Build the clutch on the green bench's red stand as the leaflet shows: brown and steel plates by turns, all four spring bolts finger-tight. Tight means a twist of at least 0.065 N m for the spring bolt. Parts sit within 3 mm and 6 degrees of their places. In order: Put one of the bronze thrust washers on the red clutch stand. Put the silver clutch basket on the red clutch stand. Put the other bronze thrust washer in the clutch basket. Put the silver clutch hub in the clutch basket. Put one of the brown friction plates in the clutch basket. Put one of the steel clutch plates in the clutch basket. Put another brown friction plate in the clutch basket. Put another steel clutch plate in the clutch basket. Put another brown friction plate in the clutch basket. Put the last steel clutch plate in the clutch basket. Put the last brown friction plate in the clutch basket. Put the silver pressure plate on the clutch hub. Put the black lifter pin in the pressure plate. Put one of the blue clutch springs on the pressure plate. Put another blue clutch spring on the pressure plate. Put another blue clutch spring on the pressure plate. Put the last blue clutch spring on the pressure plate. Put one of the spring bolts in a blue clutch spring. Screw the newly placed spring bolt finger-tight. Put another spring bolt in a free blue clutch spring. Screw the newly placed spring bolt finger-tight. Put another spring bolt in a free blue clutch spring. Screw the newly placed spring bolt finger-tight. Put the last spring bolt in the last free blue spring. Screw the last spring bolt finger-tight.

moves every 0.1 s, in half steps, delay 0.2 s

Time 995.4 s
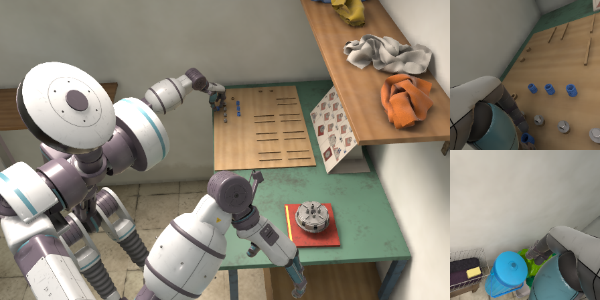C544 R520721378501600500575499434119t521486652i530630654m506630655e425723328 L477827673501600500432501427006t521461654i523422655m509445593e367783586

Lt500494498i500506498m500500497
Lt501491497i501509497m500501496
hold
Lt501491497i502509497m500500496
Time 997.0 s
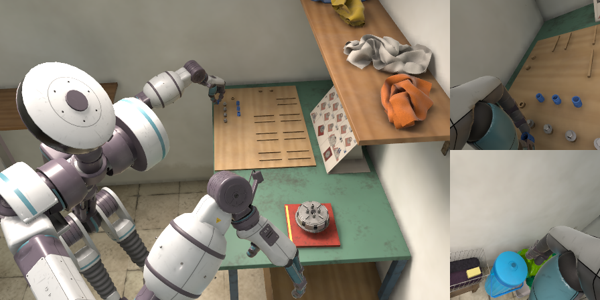C544 R520721378501600500575499434119t521486652i530630654m506630655e425723328 L477817673501600500432501427002t522457653i525426655m509445580e365779589

L512496477e503512495
L524494458
L532494442499502502500
L544492421499506502500
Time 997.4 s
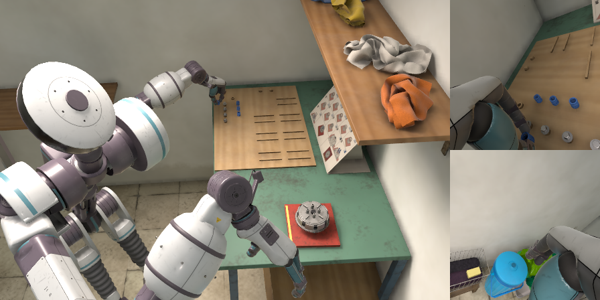C544 R520721378501600500575499434119t521486652i530630654m506630655e425723328 L478816671501600500432501427002t522457653i525426655m509445580e365780588

L550490409499510502500
L555488400499512502500
L557488399496512503500
L557488399496512503500
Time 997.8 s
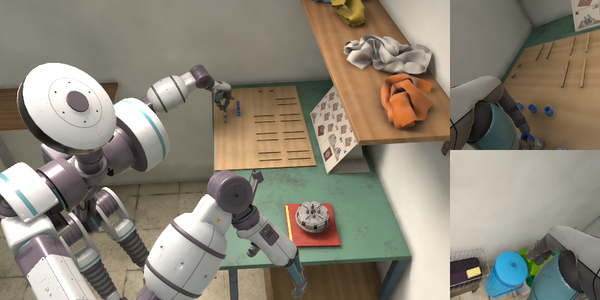C544 R520721378501600500575499434119t521486652i530630654m506630655e425723328 L486815656501600500429500430002t522457653i525426655m509445580e366782587

L557488399496514503500
L557488399498514504500
L557488399498514504500e537512511
L556488398496516503500
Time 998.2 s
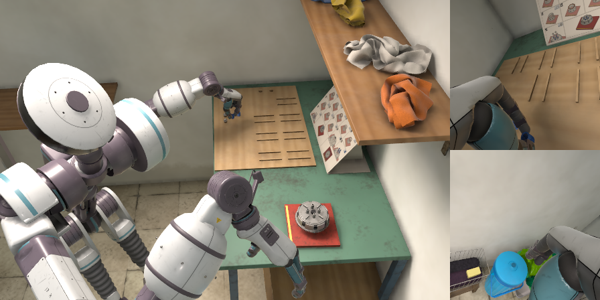C544 R520721378501600500575499434119t521486652i530630654m506630655e425723328 L497812635499600499423498436002t522457653i525426655m509445580e370784588

L557488399496516503500
L557490399498516504500
L558488397498518504500
L556488398498518504500
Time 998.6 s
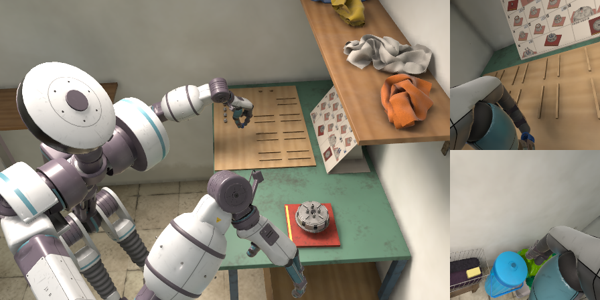C544 R520721378501600500575499434119t521486652i530630654m506630655e425723328 L508810615497600498417496445002t522457653i525426655m509445580e378786591

L556488398495516504500
L557488399495518504500
L558488397498518504500
L558488397498518504500
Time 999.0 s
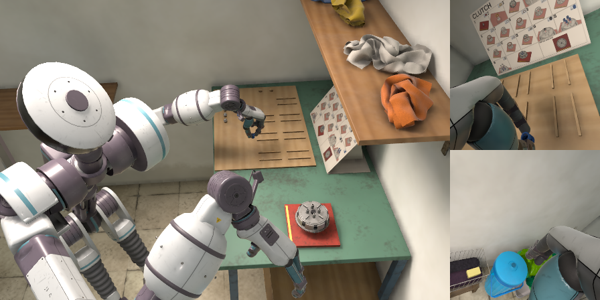C544 R520721378501600500575499434119t521486652i530630654m506630655e425723328 L520807594494600498411494455002t522457653i525426655m509445580e390787595

L557488399496516503500
L557488399496516503500
L556488398498518504500
L557486396498518504500e603488511
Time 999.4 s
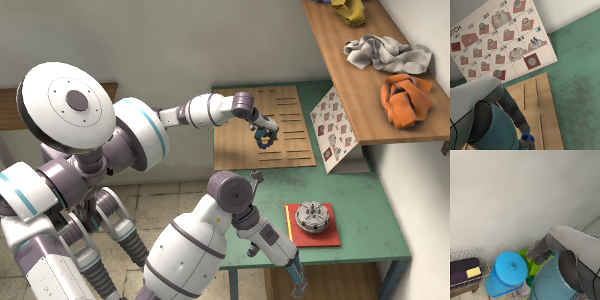C544 R520721378501600500575499434119t521486652i530630654m506630655e425723328 L531805573491600498406491466002t522457653i525426655m509445580e408787599

L557488396498516504500e606484508
L557488396496516503500t502491498m500500499e607484502
L556488398496516503500
L557488399496514503500
